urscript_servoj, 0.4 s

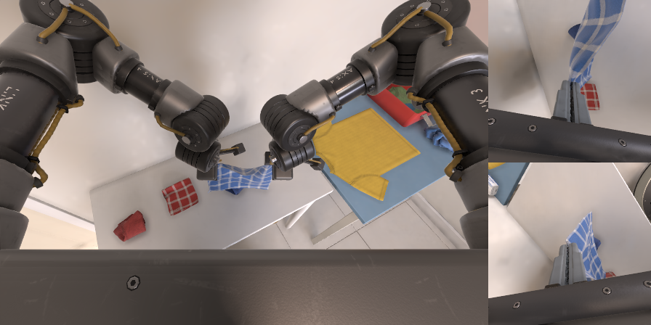R joints 92 6 -118 123 -76 -33 118, 441 -99 1056, 37 -1 -93, -93 1 -37, 2. L joints 93 5 -120 123 -73 -33 117, 441 94 1055, 37 0 -93, -93 1 -37, 2. Torso joints 943. Base. Head 0 60. Camera 118 0 1622, 50 0 -87, 0 -100 0
servoj([1.6017, 0.1107, -2.0604, 2.1473, -1.3211, -0.5744, 2.0628]) # right
rq_move(251) # right
servoj([1.6173, 0.0935, -2.0860, 2.1421, -1.2812, -0.5755, 2.0450]) # left
rq_move(250) # left
set_torso([0.943])
set_base([0.000, 0.000, 0.0000])
set_head([-0.0004, 1.0462])

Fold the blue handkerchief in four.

servoj([1.6011, 0.1097, -2.0604, 2.1502, -1.3209, -0.5766, 2.0575]) # right
rq_move(255) # right
servoj([1.6190, 0.0932, -2.0869, 2.1493, -1.2842, -0.5788, 2.0538]) # left
rq_move(255) # left
set_base([-0.062, -0.007, 0.2259])
